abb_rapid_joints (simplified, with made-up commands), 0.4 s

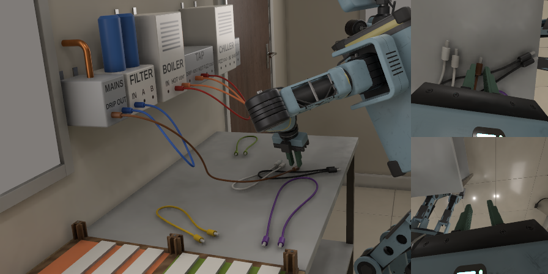R joints 129 77 -88 129 -79 98 -152, 370 -340 230, 0 1 -100, 44 -90 -1, 35. L joints 95 72 -97 138 70 -57 -17, 321 214 34, 4 -36 -93, -100 -10 -1, 19. Torso joints 409. Base. Camera -552 1588 613, 66 -70 -28, -74 -67 -7
T_ROB_R: MoveAbsJ [128.9,76.5,-88.4,129.3,-78.5,98.4,-152.1], v10, fine, tool0;
T_ROB_R: g_MoveTo 34.5;
T_ROB_L: MoveAbsJ [94.9,71.6,-97.3,138.3,70.0,-56.7,-16.6], v10, fine, tool0;
T_ROB_L: g_MoveTo 18.5;
Set_torso [409.3];
Set_base [0.0,0.0,0.0];

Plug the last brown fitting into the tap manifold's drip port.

T_ROB_L: MoveAbsJ [93.9,71.1,-97.7,137.5,68.8,-55.9,-16.6], v30, fine, tool0;
